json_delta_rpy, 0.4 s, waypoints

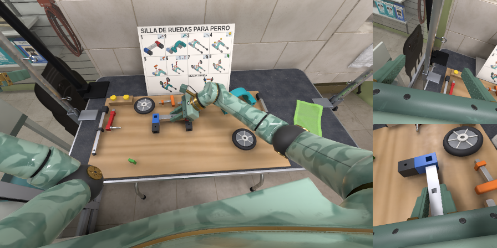R 525 -45 39, 12 76 -64, 99 -15 0, 22. L 513 364 343, 87 5 -50, 3 -100 -5, 110. Base. Head -13 57. Camera 131 -16 590, 52 -12 -84, -22 -97 0

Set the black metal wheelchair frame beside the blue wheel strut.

{"right": {"position": {"x": 0.6, "y": 0.2, "z": -5.8}, "rotation": {"roll": 0.1, "pitch": 0.1, "yaw": 0.0}, "grip": 0.00}, "left": {"position": {"x": -0.2, "y": -0.1, "z": 0.1}}}
